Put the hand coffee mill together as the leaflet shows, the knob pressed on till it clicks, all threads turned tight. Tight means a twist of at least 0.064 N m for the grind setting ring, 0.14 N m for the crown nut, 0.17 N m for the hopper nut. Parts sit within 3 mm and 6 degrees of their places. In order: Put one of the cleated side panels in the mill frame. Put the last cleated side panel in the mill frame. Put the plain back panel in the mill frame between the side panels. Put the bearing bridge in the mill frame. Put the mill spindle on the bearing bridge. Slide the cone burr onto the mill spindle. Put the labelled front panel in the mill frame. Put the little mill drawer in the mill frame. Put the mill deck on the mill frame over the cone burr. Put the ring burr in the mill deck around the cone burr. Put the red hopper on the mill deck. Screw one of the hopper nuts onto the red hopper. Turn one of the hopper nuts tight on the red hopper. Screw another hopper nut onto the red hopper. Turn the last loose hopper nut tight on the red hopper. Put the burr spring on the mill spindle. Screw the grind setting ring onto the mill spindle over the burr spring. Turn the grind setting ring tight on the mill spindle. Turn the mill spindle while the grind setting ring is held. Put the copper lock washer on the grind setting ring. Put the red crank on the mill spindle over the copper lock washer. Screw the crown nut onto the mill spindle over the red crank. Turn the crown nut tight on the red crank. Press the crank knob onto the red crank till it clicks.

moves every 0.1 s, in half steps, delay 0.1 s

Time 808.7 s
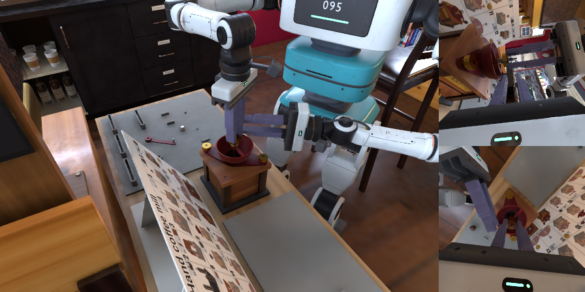C542 R506620393499600500447500415024e472563459 L508619405401500514500400500025e647618375

hold
R500502500500500500512
hold
hold
hold
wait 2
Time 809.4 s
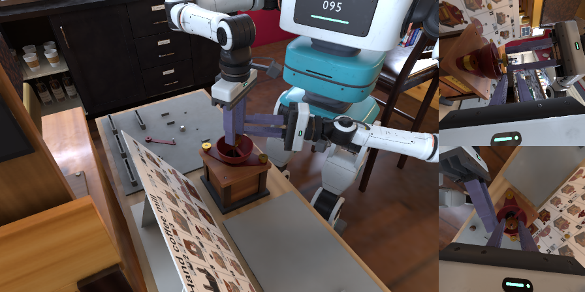C542 R506621393500600500447500415036e472563459 L508619405401500514500400500025e647618375

R500490500
R500476500
R496460502
R489448506
R471452523500502500514
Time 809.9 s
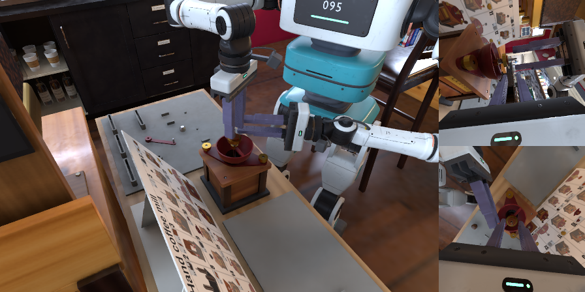C542 R505614393499600500447500415036e472560459 L508619405401500514500400500025e647618375

R443474542500504500500
R426504555500506500500
R425532556500506500500
R426546555501506499500
R428550553501506499500
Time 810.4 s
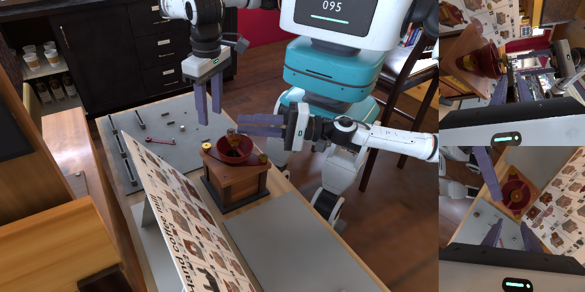C542 R488614406500600499444499417050e465560474 L508619405401500514500400500025e647618375

R428552553500504500500e482516570
R429552554500504500500
R426550555501506501500
R426552555501506501500
R427550553500506500500
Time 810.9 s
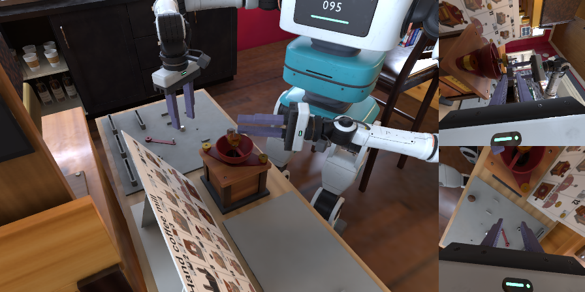C542 R468628420500600500439500420050e460565493 L508619405401500514500400500025e647618375

R428550553500506500500
R427552553499506501500
R428552553499506501500
R429550554500506500500
R428550553501506501500
